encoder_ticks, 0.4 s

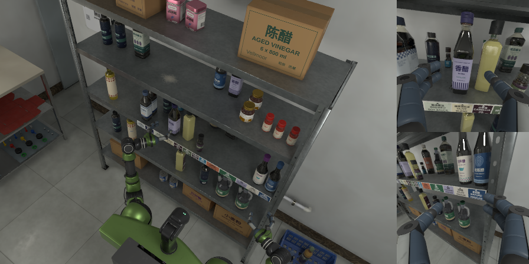R joints 36 24 138 105 -99 75, 504 -240 977, 85 52 -9, 52 -85 0, 75, tips 0 -47 146, 12 45 147, -12 45 146. L joints 46 45 114 88 -89 69, 614 472 1083, 100 -2 1, -2 -100 0, 81, tips 0 50 145, 12 -48 146, -12 -48 147. Torso joints 272. Base. Camera -372 -288 2442, 59 31 -74, 54 -84 8
2459,2315,3613,3247,920,2899,75,0,-47,146,12,45,147,-12,45,146,2577,2561,3345,3050,1038,2830,81,0,50,145,12,-48,146,-12,-48,147,272,0,0,2048

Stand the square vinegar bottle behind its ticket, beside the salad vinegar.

2459,2315,3612,3247,920,2899,75,0,-47,146,12,46,147,-12,46,146,2545,2578,3299,3021,1052,2802,80,0,50,145,12,-49,146,-12,-49,147,272,0,0,2048
